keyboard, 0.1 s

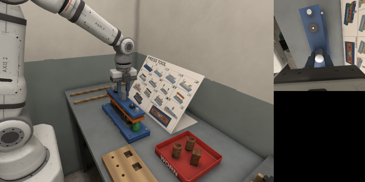R -49 336 645, 0 100 0, 91 0 42, 27. Base. Camera 490, 2 44 90, 100 -4 0

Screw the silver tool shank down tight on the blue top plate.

> e12 x27
